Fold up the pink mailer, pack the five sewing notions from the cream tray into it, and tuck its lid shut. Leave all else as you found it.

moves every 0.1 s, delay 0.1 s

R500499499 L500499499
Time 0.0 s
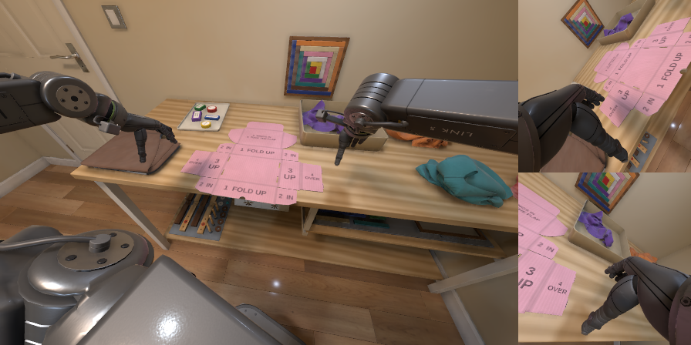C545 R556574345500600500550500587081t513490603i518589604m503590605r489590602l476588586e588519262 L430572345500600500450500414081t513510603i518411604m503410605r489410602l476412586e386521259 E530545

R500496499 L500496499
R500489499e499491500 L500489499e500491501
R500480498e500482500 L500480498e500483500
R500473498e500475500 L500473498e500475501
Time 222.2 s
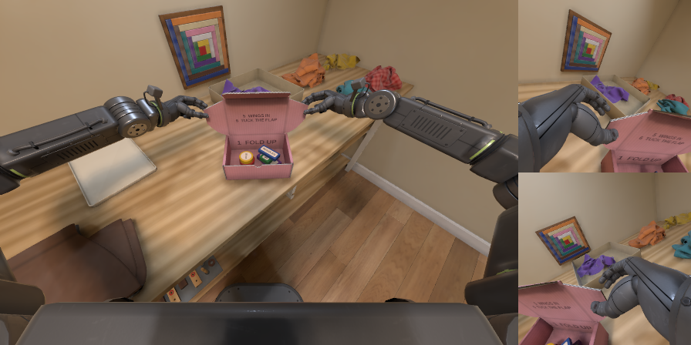C552 R535575374412547507508500600032t513517604i520562605m505561605r492534555l482533551e611554283 L458575369584547526529500404032t512483604i520439605m506439605r491467556l482468550e381553276 E500552

R496499498 L507499500
hold
hold
hold
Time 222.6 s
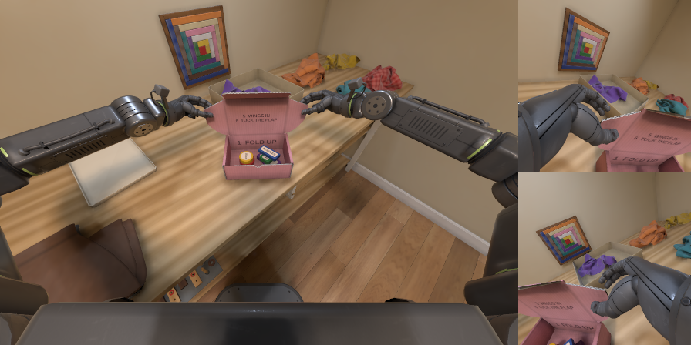C552 R534575374412548507508500600032t513517604i520562605m505561605r492534555l482533551e611554284 L460575369585547526529500404032t512483604i520439605m506439605r491467556l482468550e382553277 E500552

Rt500503500i500497500m500497500 Lt500498500i500503500m500502500
Rt500505500i500495500m500495500 Lt500495500i500505500m500504500
Rt500505500i500495500m500495500 Lm500504500
Rt500505500i500495500m500495500 Lt500496500i500505500m500504500
Rt500504500i500495500m500495500 Lt500496500i500505500m500504500
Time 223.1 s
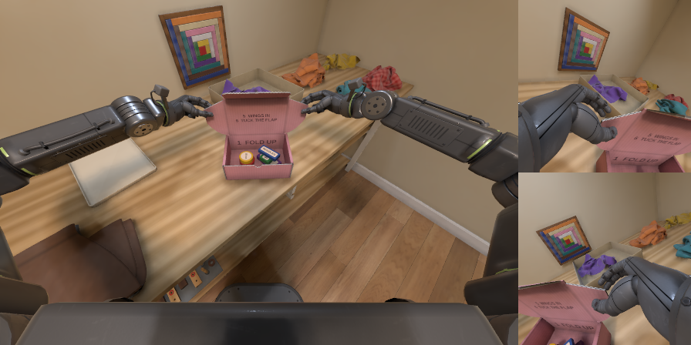C552 R534575374412548507508500600022t513522604i520556605m505556605r492534555l482533551e611554284 L460575369585547526529500404023t512479604i520444605m506443605r491467556l482468550e382553277 E500552

Rt500504500i500495500m500495500 Lt500496500i500505500m500504500
Rt500504500i500495500m500495500 Lt500496500i500505500m500504500
Rt500504500i500495500m500495500 Lt500496500i500505500m500504500
Rt500504500i500495500m500495500 Lt500496500i500505500m500504500
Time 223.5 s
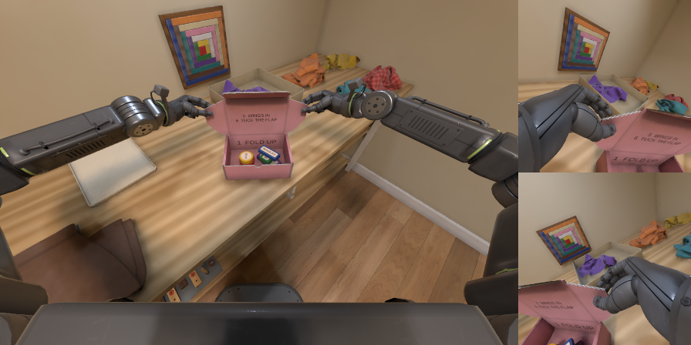C552 R534575374412548507508500600011t513527604i520550606m505550605r492534555l482533551e611554284 L460575369585547526529500404013t513474604i520450605m506448605r491467556l482468550e382553277 E500552

Rt500504500i500494500m500495500 Lt500496500i500505500m500504500
Rt500504500i500494500m500495500 Lt500496500i500506500m500505500
Rt500504500i500494500m500495500 Lt500495500i500505500m500505500
Rt500505500 Lt500495500m500505500
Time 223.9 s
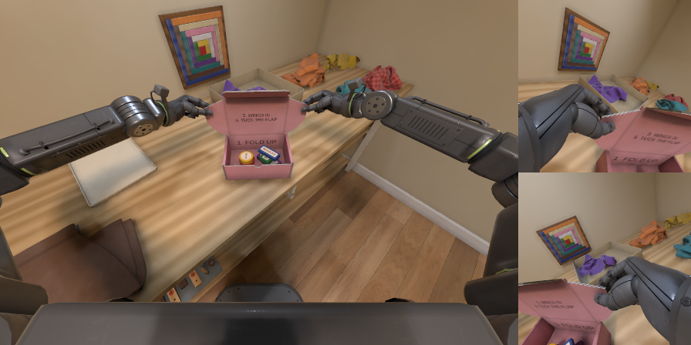C552 R534575374412548507508500600001t513530605i520544606m505545606r492534555l482533551e611554284 L460575369585547526529500404003t513470605i520456606m506453605r491467556l482468550e382553277 E500552

Rt500506498i499496498m500497498l501500499 Lt500500499m500505500
Rt502518492i497492496m499492495r500500498l501500498 Lt500493498i499505498m499502499r500500499
Rt504529484i496487493m499487491 Lt502481492i497511495m499506495r500500498l500499498
Rt504532483i496487493m498487492r500500497l500500498 Lt504470486i496515493m499510493r500500497l501500498
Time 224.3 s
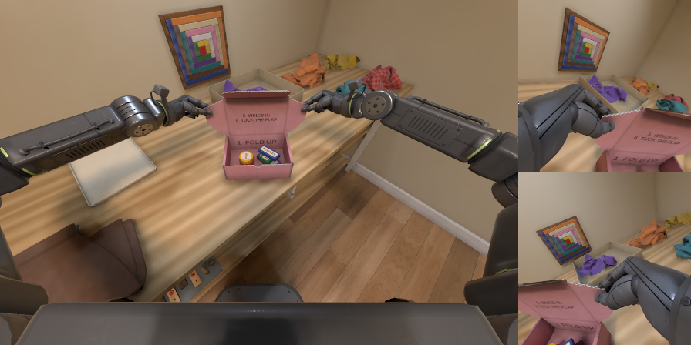C552 R534575374412547507508500600000t513531604i519541605m505542605r492534554l482533549e611554284 L460575369585547526529500404000t513469604i520458605m505456604r491467555l482467550e382553277 E500552

Rt505532483i496486493m499486492l500500498 Lt504469483i495516492m499512492l501500498
Rr500500498 Lt504470484i495517492r500500497l501500498
Rt504531483r500500498l501500498 Li495517491m497512493
Rr500500498 Lr500500498l500500498
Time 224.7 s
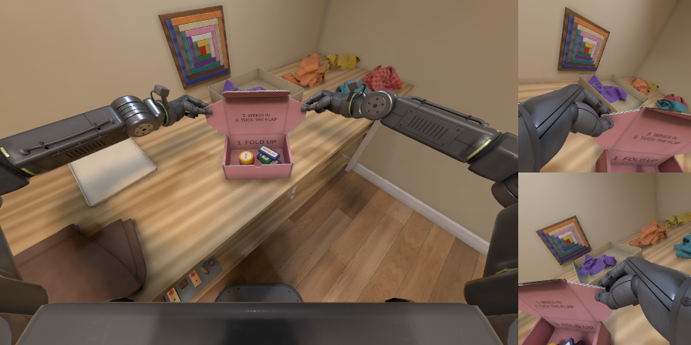C552 R534575374412548507508500600000t513532604i522541605m505542605r492534551l482533547e611554284 L460575369585547526529500404000t512467604i520458605m505457604r492467552l483467547e382554277 E500552

Lr500500498l500500498
Rr500500498l500500498
Lr500500498l500499498
hold
R500499499500504500500t504531483r500501498l500501498 L500500498500497500500
R500500497499511500500e502487498 L501500497500492500500r500499498l500499499e501505501
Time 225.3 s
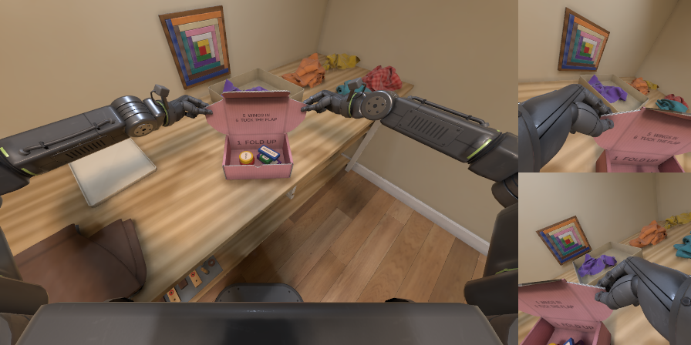C552 R534575374412548508509500600000t513532604i522541605m505542605r492534549l482534544e611553284 L460575369584547526530500405000t512467604i520458605m505457604r492467549l482466544e382554277 E500552

R498500494499517500500 L502500495500487500500
R497500492500520500500 L503500495500483500500
R496500491501522500500m498485491r499501499l500501500 L503500494500481500500
R496500491501524500500 L504500494500480500500
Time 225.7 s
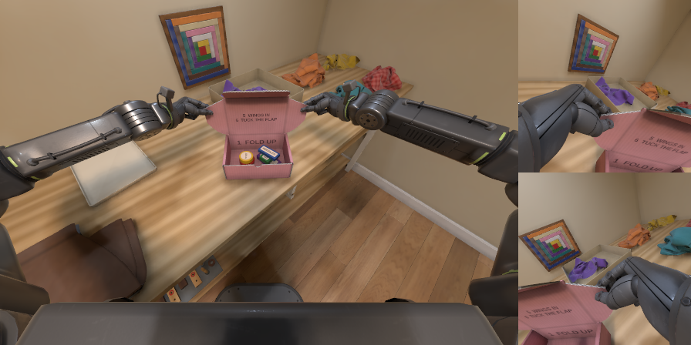C552 R534575373416548525529501596000t513533604i522541605m505543605r492535547l482535543e613553282 L460575368579547540546499411000t512467604i520459605m505456604r492466548l482465543e382557278 E500552

R495499491501525501500 L505500493500480500500r500499499
R494499489501525501500 L507499492501480500500
R493499487501525501500 L508499491501480500500
R492499486501524500500t505530483i493485492m498484490r500501500 L509499489501482500500
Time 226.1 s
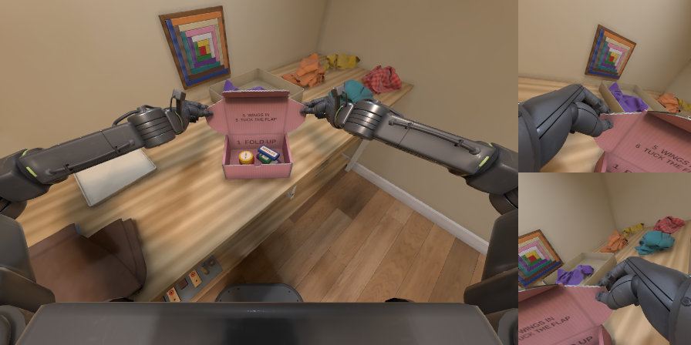C552 R533575370426548548555500584000t512533604i522541605m506543606r491535547l482535543e612559282 L461575366567547557565500424000t512467604i521458605m505456604r492465547l482465543e385560281 E500552

R489499483501521500500 L512499486500485500500t506471484i494518491r500499500
R484498480500514500500e487504515 L516499483500491500500
R482499480500507501500 L518499483
R486499485 L514499487
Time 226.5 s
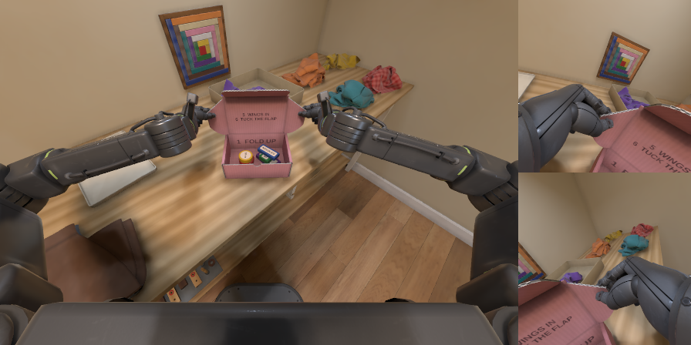C552 R530574365437547561570500572000t513533604i521542606m505543605r491536547l482535543e608561286 L464574362559547566575500433000t513467604i520457606m505457604r492464547l482465543e389562285 E500552

Ri493483491 L509500493i494521489m500511494
hold
Rt505531483m499487492 L504500498500501500500
hold
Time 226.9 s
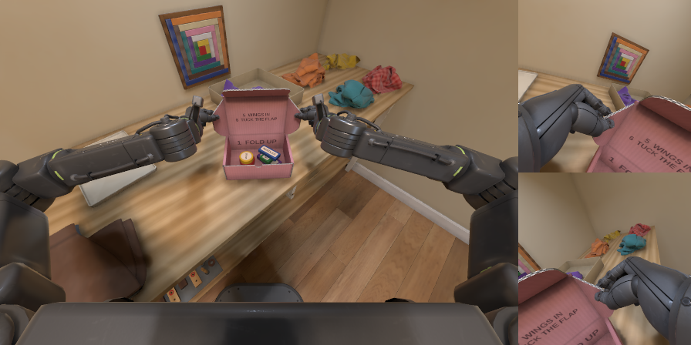C552 R529574363437547562570500571000t514532604i521542606m505541604r491536547l482535543e607561287 L466574361558547566575500434000t514467604i520457606m502459603r492464547l482465543e390563286 E500552

Rt503527487i494485493m499489494 Lt502474487i495518491m502509495
R495500496500497500500t501512496i497494498m499495498 L505500497500503500500t501489496i498508497m502504498
R493500494500495500500t499500500i500501500m499500500 L507500494500506500500t500501500i500499500m499500500
R491500492499493500500t499499500i500501500m499501500 L509500492500508500500m498499500
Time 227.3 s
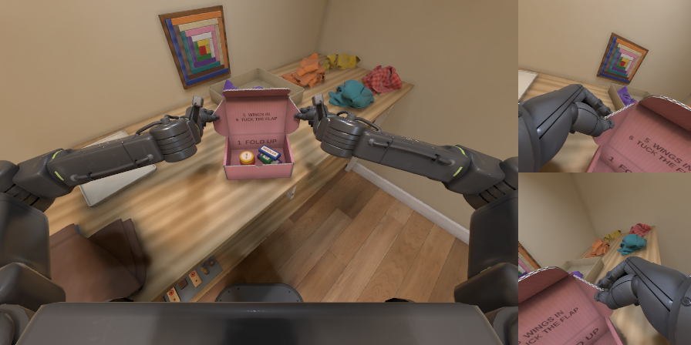C552 R528574362436547561569500573000t514531605i521544606m505541605r491536547l482535543e607561287 L466574360560547565574500433000t514469605i520456606m503458603r492464547l482465543e390563286 E500552

R491500491499491499500t500499500i501501500m500502500 L510500491500509500500t500501500i500498500m499498500
R491500491499490499500t500499499i500501499m500503500 L510500492500509500500t500501500i499499500m499497500
R491500492500490499500t500497499i500503499m500505500 L511500493500510500500t499504499i499497499m499495500r500501501l500500501
R490500492500490500500t499492499i500510498m500512500r500498502l500500502 L511499493500510500500t499510499i499490498m500488501r500502503l500501503e496495497
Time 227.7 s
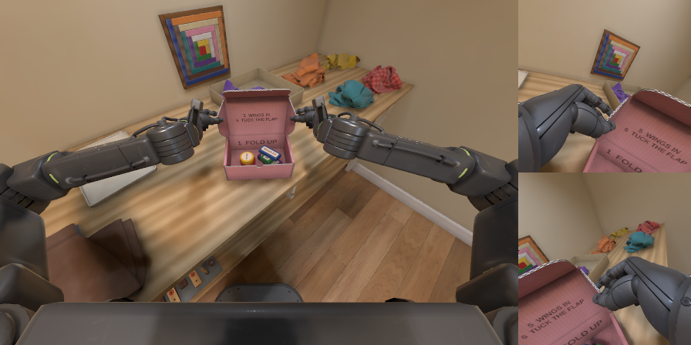C552 R525574360431547554562500579008t515527605i522549606m504545605r491536547l482535543e609561286 L469574358566547559567500426007t514472605i520450607m501455603r492465547l482465543e388563284 E500552

R490500493500490500500t498486499i499516498m500516501r500498506l500498504 L511499493500510500500t499516499i500484498m500483502r500501505
R490500493500490500500t498482499i497520496m501519500r500499504l501497504 L510500493500510500500t499519500i500479496m502480502r500501504l501502503
R491500493500490500500t499488500i497519496m501514500l501498504 L510500493500510500500t500511501i499482496m502486501l501501503
R491501492499490500500t500495500i496514497r500500502l500500502 L509500494500511500500i499488497m503493500r500500502l501501502
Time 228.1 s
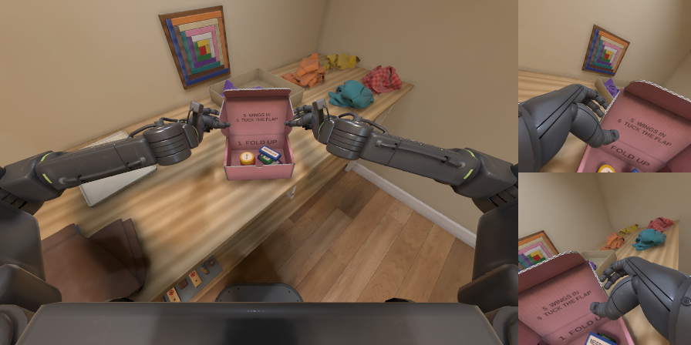C552 R522574358425547546553500585045t513510604i520570603m505565605r491534552l482533547e610561285 L473574355572547552558500419046t513490604i519428603m503434606r492466552l482467547e387561283 E500552

R491502493499490500500i499504501m500504501l500500502 L509500494500511500500m502498499r500500502
R494501494500490500500i501495503m500501500 L507500494500510500500t500499500i501504503l500500502
R498501494500490500500i502492503r500500502 L503500494500510500500i501508504m502502500r500500502
R507500495500490500500i501493502l501500501 L494500495500509500500i501509503
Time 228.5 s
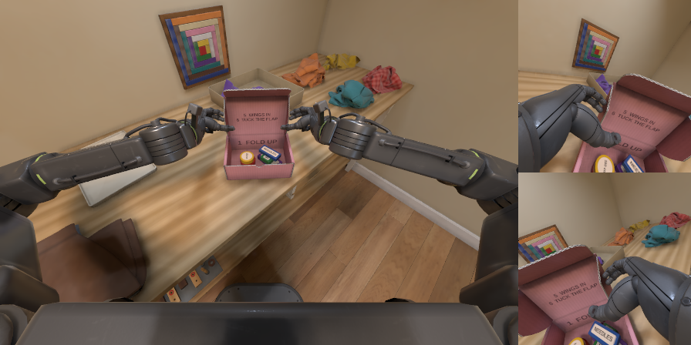C552 R520575355420547538543500590049t513510604i519574604m505569605r491534554l482533549e611560283 L475575353577547543549500413049t513490605i519425604m505431605r492466554l482467549e386561281 E500552

R515500496500490500500i501492501r500500502 L485500495500509501500i501509501
R523499500500488496500m500499500 L477499498499511505500i501508500
R528498504500486490500i501495500e514477483 L472498501499515510500i501506500
R529496508501483486500e511470488 L470497506500518514500i500505500
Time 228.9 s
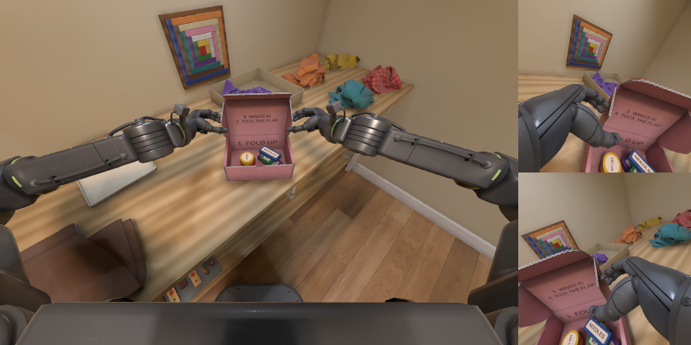C552 R526575355418551526530499595045t513510604i520567605m505568605r491534555l482533550e616556277 L469575353580551532537501407044t513489605i520433605m506432605r492466555l482467550e380557275 E500552

R529496510502482485500i501497500e507471491 L471497509501519515500i500503500e493485489
R526496512503480486500i500501500e502476495 L473497510503520514500i500499500e494480492
R524496513505479488500 L476497511504521512500i500497500
R519497515506478491500 L480497513505521509500
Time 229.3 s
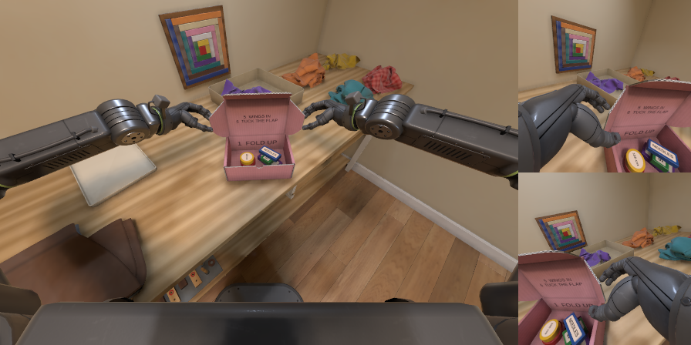C552 R535575358423564510508493599045t513510604i520566605m505568605r491534555l482533550e618548275 L460575355576563516514507401043t513489605i520434605m506432605r492466555l482467550e378551271 E500552

R515498516506478494500i500502500 L484498515505522506500i500498500
R510498519506477497500i500501500 L488498518505523503500
R506498521505476500500 L492497522505524501500
R502498524504475502500 L496497524505524499500
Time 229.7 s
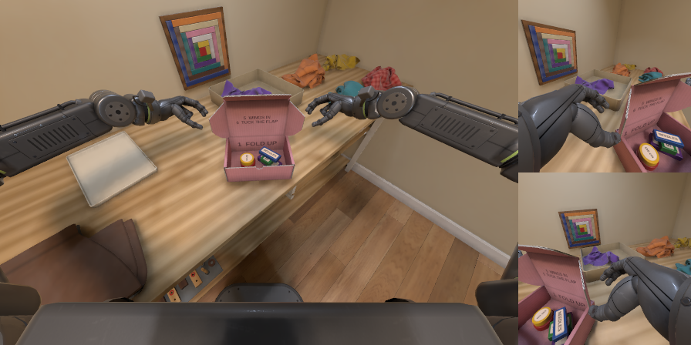C552 R539575364426567495482488598045t513510604i520568605m505568605r491534555l482533550e614552280 L455575361574567500489512401044t513489605i520432605m506432605r492466555l482467550e380552275 E500552

R500498525504475503500 L499497526505525498500
R497497523504477504500 L502498523504524496500
R494497519504479504500 L505498519504522495500
R483497513501482508500 L516497513502518492500
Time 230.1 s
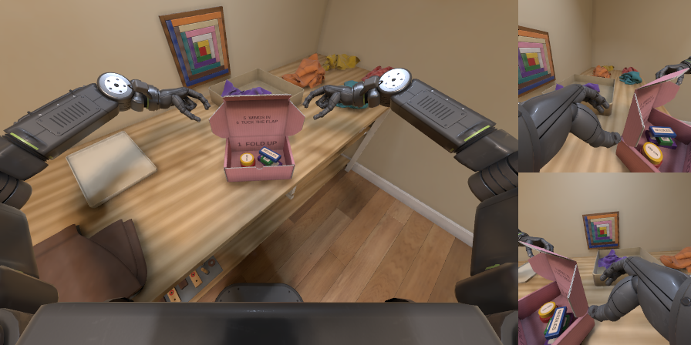C552 R539575372428565477457483588045t513510604i520568605m505568605r491534556l482533550e604558291 L455575369574565482463517409044t513489605i520432605m506432605r492466555l482467550e389558285 E500552

R470497507497486511500 L529496508499514488500
R463499500495493513500 L537498503496506487500e523512520
R462500495495502512500 L538499498496498488500e510510508
R468501488497511510500 L534501491497489490500e493507492
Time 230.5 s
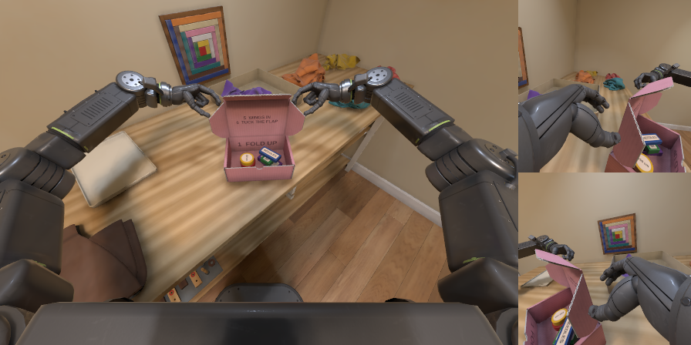C552 R528574373423554467449480584045t513510604i520568605m505568605r491534556l482533550e595562297 L466573371580554472456521413044t513489605i520432605m506432605r492466555l482467550e396561292 E500552

R472500483498517508500 L529500484498483492500
R482499483499515505500 L520500485499485494500
R489499489 L511499489
R496500495500504502500t501502501
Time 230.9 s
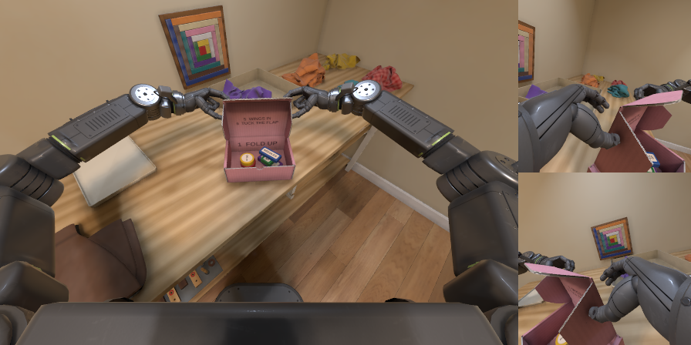C552 R521573369415548479465478591047t511508604i520568605m505568605r491534556l482533550e601564292 L473573368587547485471522407046t511491604i520432605m506432605r492466555l482467550e391562288 E500552

R498501499t502503501
Rt503504501 Lt503498500
hold
Rt503504500 Lt503497500
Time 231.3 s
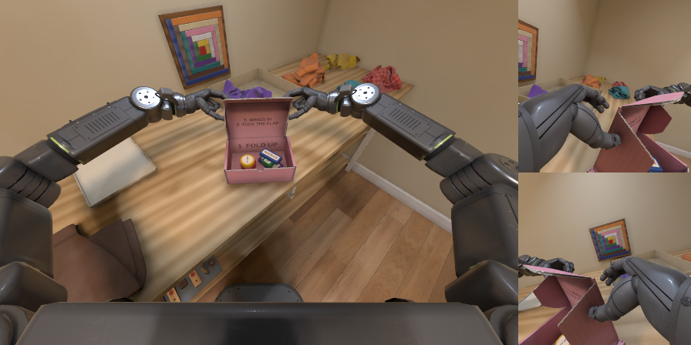C552 R520573369414547479466478591046t511509605i520568605m505568605r491534556l482533550e602564292 L473573367587547485472522407046t511491604i520432605m506432605r492466555l482467550e391562288 E500552

Rt503504500
hold
Lt504497500
hold
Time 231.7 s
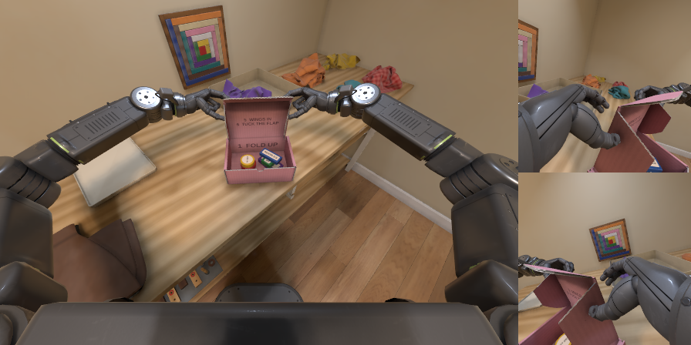C552 R520573369414547479466478591045t512510605i520568605m505568605r491534556l482533550e602564292 L473573367587547485472522407046t512490604i520432605m506432605r492466555l482467550e391562288 E500552

R497500495501498499500 L504500495502502501500t504497500
R490500488504492498500t503503500 L511500488505507502500t504497500
R487501480508488497500 L515501481508511503500
R489502476513488497500 L513502477512512503500
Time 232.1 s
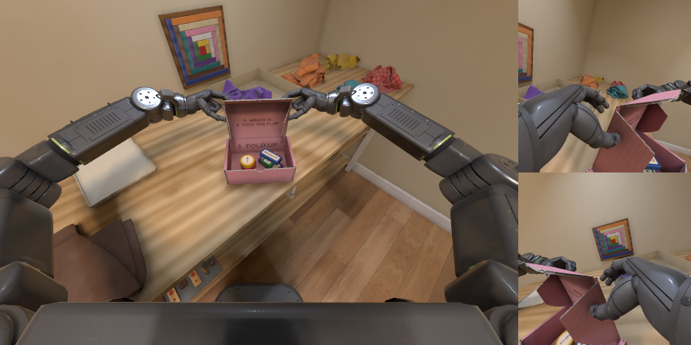C552 R518574366417549476460476588044t512511604i520568605m505568605r491534556l482533550e601565292 L476573364585549482466525409045t512489604i520432605m506432605r492466555l482467550e392563288 E500552

R494504474517491499500t503502500 L509505474516510502500
R499507474520495502500 L505507474520506500500
R502510474521497504500 L502510473522503498500
R503513473522498505500 L499512473522502497500
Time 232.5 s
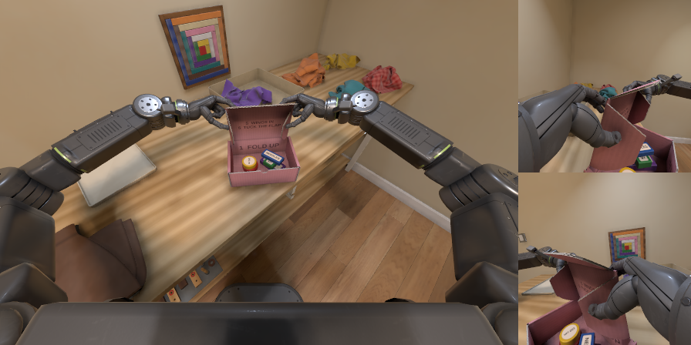C552 R517576358418554480453458578044t514512605i520569605m505568605r491534555l482533550e604570287 L478576356583554485459542420044t515488604i520432605m506432605r492466555l482467550e389568283 E500552

R504516472521497504500 L498516473522502497500t500499501
R504520472520497503500t500501500 L496520473520502499500
R505523474518498501500t499500500 L496523473518502500500t499500501
R506524477515498500500i499497500 L495523476516502501500t498500500
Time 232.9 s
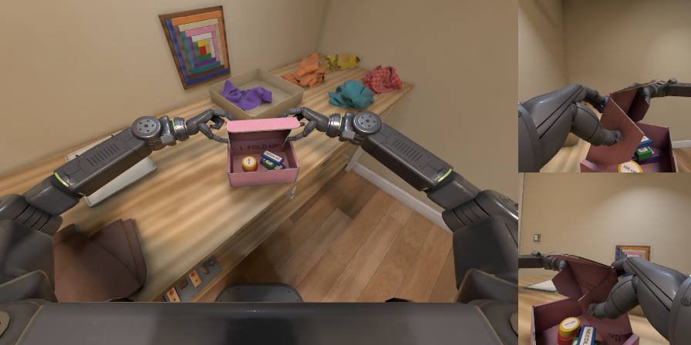C552 R519582350417554491453439564045t514512604i520571605m505568605r491534555l482533550e607580279 L477582348584554497458561432043t515488605i520432605m506432605r492466555l482467550e387578275 E500552

R507521481512497496500t499500500i499496500 L495520481512503504500
R507515487507494490500t499500500i499495500 L494514488507506510500t498501499
R507508493503491485500i499494500e504481508 L493507493502508515500
R507503497500489481500m500499500 L493502497499510519500
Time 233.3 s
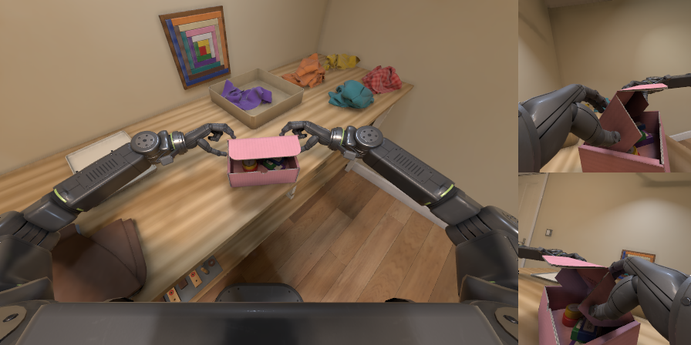C552 R521587345422562493445437555047t512510604i520571605m505569605r491534556l482533550e609581276 L475588344579561498449563442044t513488604i520432605m506432605r492466555l482467550e385579272 E500552

R508502498500490480500t500504500i500497500 L493501498499510520500t500501500
R506504497502492482500t501509499i500497500m500496499r500500498l500500499 L495503497501508518500
R505509495507493486500l500500498 L496508495506507515500
R503516494512492491500i500495500m500495499r500500497 L498515493512508510500
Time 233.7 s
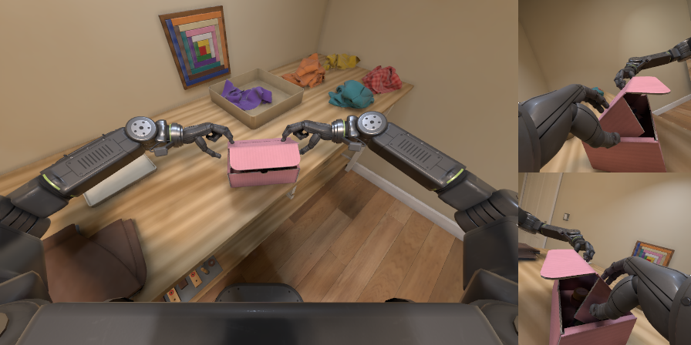C552 R523590344437577487428449547041t513516604i520570605m505569605r492534554l482533549e610573280 L472590342564576492432551448045t512489604i520432605m506432605r492466555l482467550e385572275 E500552

R502518494514492495500t500503500l501500498 L499517494514509506500
R501513496510494498500t500500501i500497500m500497500r500500498l501500498
Rt500499500i500499500r500500498
R500502499t500498500r500501499l500501499
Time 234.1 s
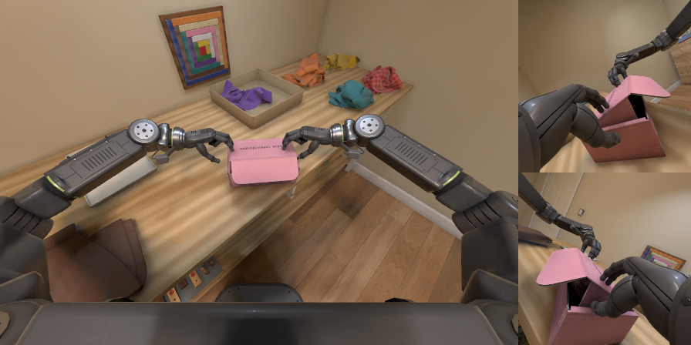C552 R524594343441581493423447535038t513518604i520568605m506568605r492534552l483533547e609576279 L472594341559580496425553460045t512489604i520432605m506432605r492466555l482467550e385574275 E500552

Rm500498500 L500500499
Rt499496500i499500500m500499500r500501501l500500501
R500499500 L500499499500499501500
R506490508500497495500r500500502 L501492495500495504500
R512478518500493489500l500500501 L503483489499489509500
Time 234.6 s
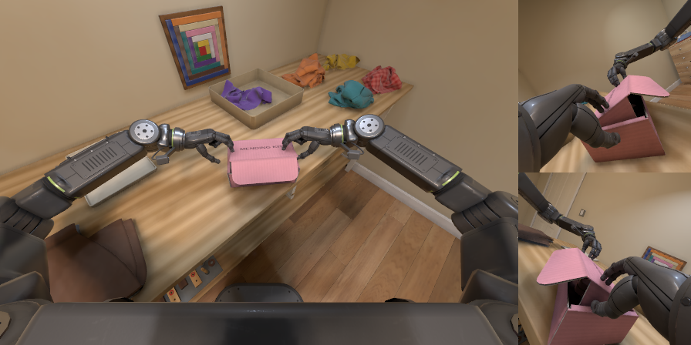C552 R525594344442581492422448534040t513516604i519569605m506568605r492535552l482533547e609575280 L472594341558581497425552459045t512489604i520432605m506432605r492466555l482467550e385574275 E500552

R511475529501492484500t500495501i501499500m499500500r500499503l500500501 L505473484498485512500
R505481536502493481500l500500501e472472540 L507466481498483514500
R497492541503496479500m500501500l500500501 L510458479498484515500
R492500545504498478500l500500502 L514453480497485516500
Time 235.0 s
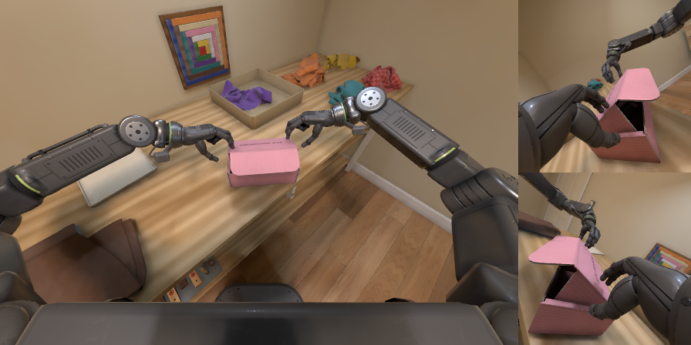C552 R528588355460591489410464526044t513511605i520568605m505568605r492534555l482533549e601567292 L474584336545589504426540445045t512489604i520432605m506432605r492466555l482467550e380561274 E500552

R490512545505499481500 L519453484498484515500
R490523541505500484500 L524457490499483514500
R491531531505501489500 L536464496501482512500
R493533520504501493500 L549470501503482510500
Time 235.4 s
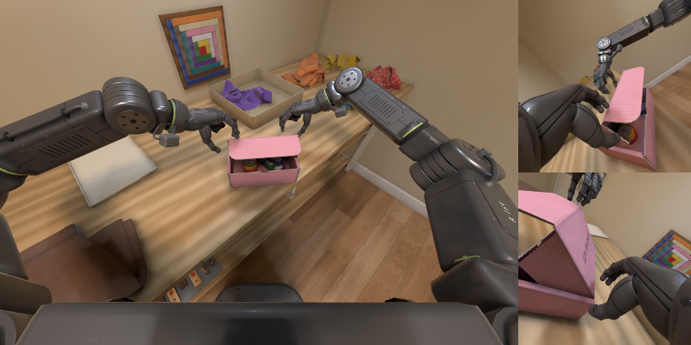C552 R525594369479597493405481524045t513511605i520568605m505568605r492534555l482533550e588563302 L481570332528596509432526431045t512489604i520432605m506432605r492466555l482467550e386552282 E500552

R495531508 L556479503504485507500
R497527501 L556487503504490505500e555483546
R498521494 L552494503503494504500e551486537
R499515490 L547498502502497503500e545483528
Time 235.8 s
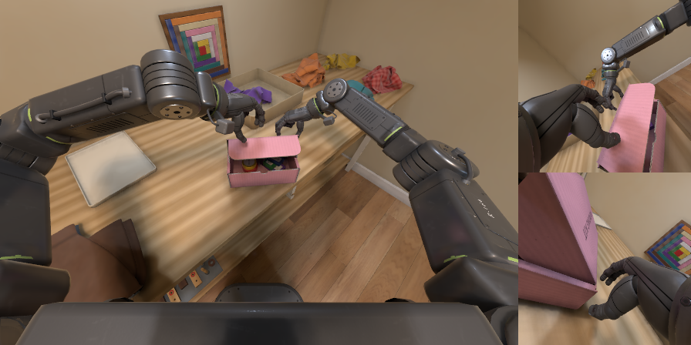C552 R523604371481598495404483524045t513511605i520568605m506568605r492534555l482533550e584567302 L498565333518597516441524423045t512489604i520432605m506432605r492466555l482467550e403545298 E500552

R499509490e507503495 L543501502502498502500e541481521
R500504493 L540503502502499502500e537483517
L536505502
L532507502502500501500
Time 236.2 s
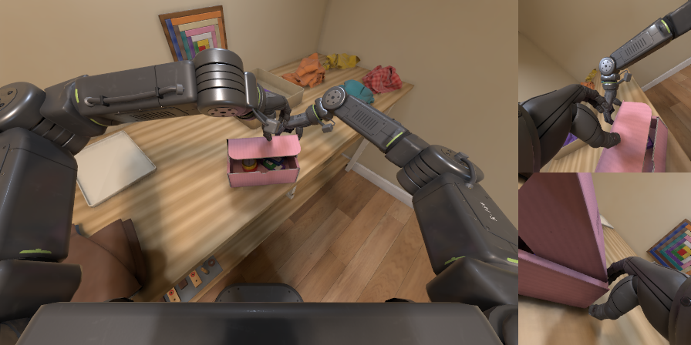C552 R523606369481598495405483525045t513511605i520568605m506568605r492534555l482533550e587568301 L512565335515597518441524423045t512489604i520432605m506432605r492466555l482467550e416539305 E500552

L522506501
hold
hold
hold
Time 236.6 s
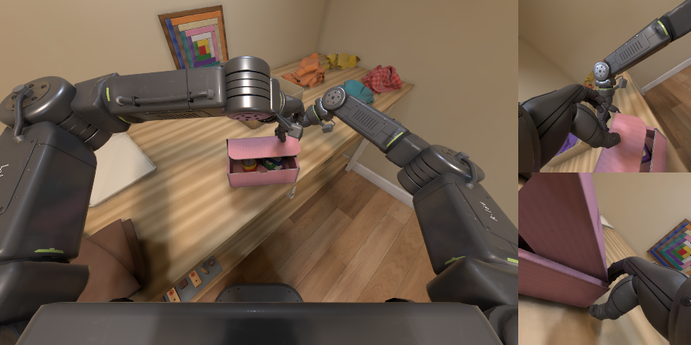C552 R523606369481598495405483524045t513511605i520568605m506568605r492534555l482533550e587568301 L518567335515597519441524423045t512489604i520432605m506432605r492466555l482467550e422540307 E500552

hold
hold
L499499499
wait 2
R498499501500499500500 L499507497501499499500
R496499503500498500500 L500514496502499498500
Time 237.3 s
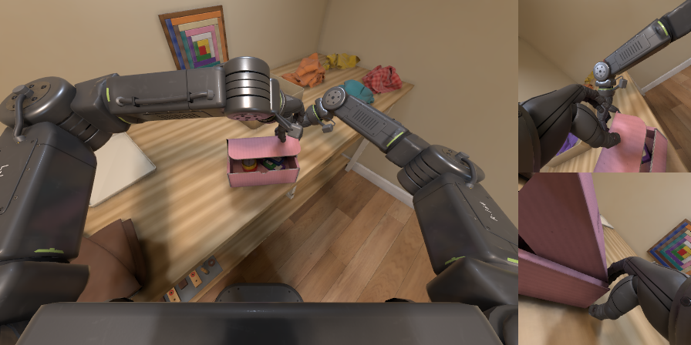C552 R523606369481598495404483524045t513511605i520568605m506568605r492534555l482533550e586568301 L518567335515597520441525423045t512489604i520432605m506432605r492466555l482467550e422540307 E500552

L499520494505499496500
R497499501500498500500 L499521494508499494500
L497520492512500492500
L497518492515500489500
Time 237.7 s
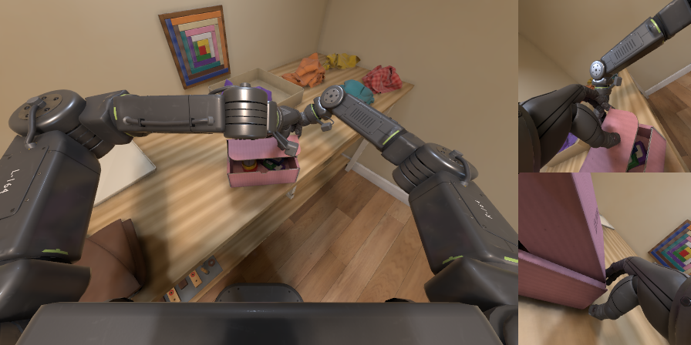C552 R523606370481598494404483522045t513511605i520568605m506568605r492534555l482533550e584567302 L518574334520594527444534424045t513490604i520432605m506432605r492466555l482467550e420546307 E500552

L497516493517500487500
L496514495517500486500
L496511501517500486500e485535490
L494509507517500487500e485531489
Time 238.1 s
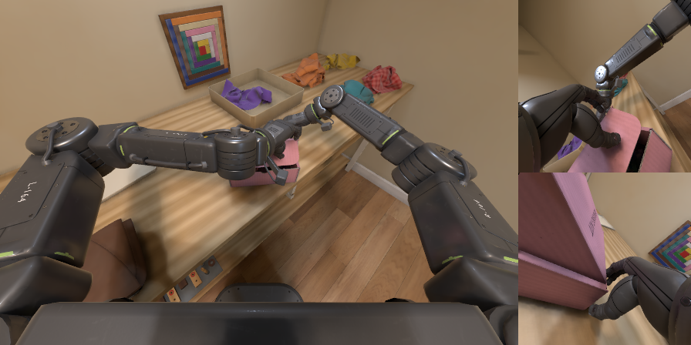C552 R523606370481598494404483522045t513511605i520568605m506568605r492534555l482533550e584567302 L517578333534583544451556433045t513490604i520432606m506432605r492466555l482467550e415558305 E500552

L494506515516500489500
L494506521512500492500
L496507522504500498500
L498510519495500504500t497498500
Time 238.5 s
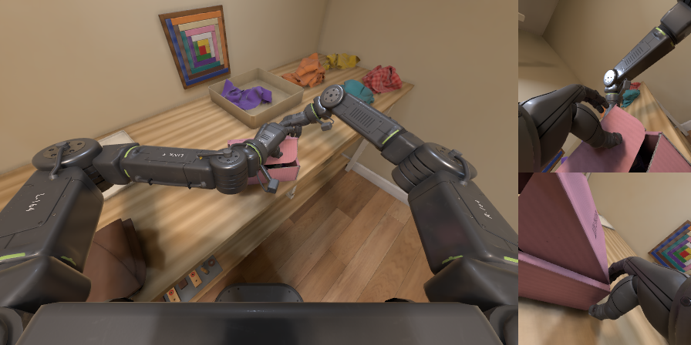C552 R523606370481598494404483522045t513511605i520568605m506568605r492534555l482533550e584567303 L516580339541572555457569442047t515491605i520432606m506432605r492466555l482467550e411565302 E500552

L501517510488500509500t496497500
L503523502485500511500t495497500
L504528496487500511500t494498500
L503528494489500509500e510497505
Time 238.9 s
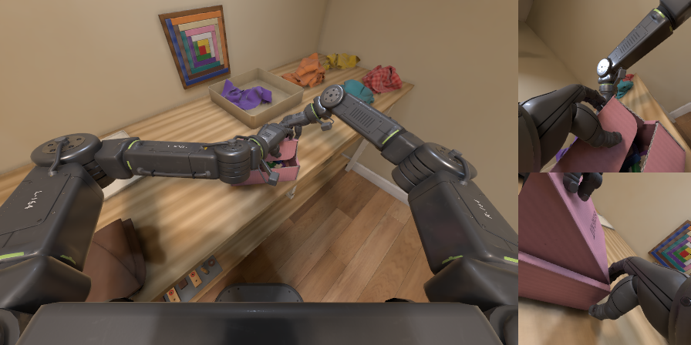C552 R522606370481598494404483522045t513511605i520568605m506568605r492534555l482533550e584567303 L516587340533584544450555433046t514490605i520431605m506432605r492466555l482467550e414562304 E500552

L502520495e506499503
Lt495497499e504497502
Lt498495500m500502500
Lt499491499i499504500m500504499r500500499l500500499
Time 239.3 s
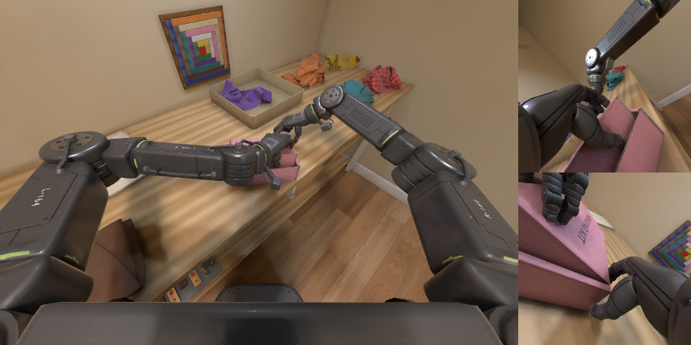C552 R523606370481598494404483522045t513511605i520568605m506568605r492534555l482533550e584567303 L517592339530587539448549430049t514492605i520430605m506432605r492466555l482467550e415561305 E500552

Lr500500498l500500498
hold
L500497499498500502500r500500498l501500498
L500489495495500505500
Ri501499500 L501486491492500507500i500504500r500500498l500499498
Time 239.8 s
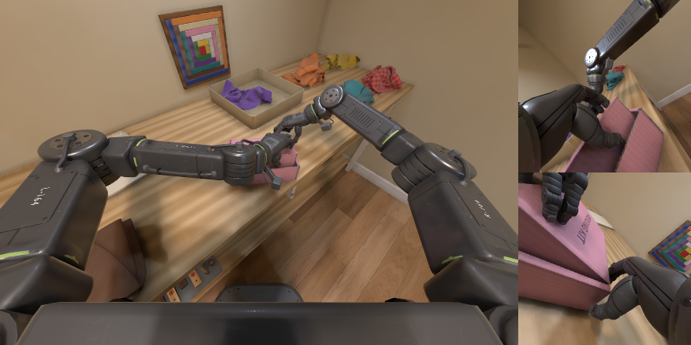C552 R523606370481598494404483522045t513511605i520568605m506568605r492534555l482533550e584567302 L517591338529588538448547429046t515490604i519430605m506433605r492466553l483467547e416560305 E500552

L501491489490500508500t498492500i500505500m500504500
L501503489490500508500m500504500r500500498
L501514490490500508500t499498500i500504500r499499498l500499499
L501519492491501507500t500499500
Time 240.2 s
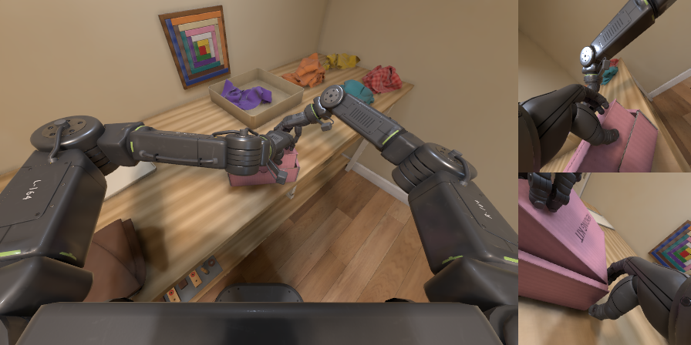C552 R522606370481598494404483522044t513511605i521568605m506568605r492534555l482533550e584567302 L517591335520594528444534424036t513483604i519433606m506436605r492466550l482466546e419554307 E500552

Ri499500500 L501519495493501505500t500501500r500499500
L500515497495500503500t500505500i501500500m500497500r500501506l500502505
Lt500506500i501497499m500494500
L500504498499500501500i500497500m500493501
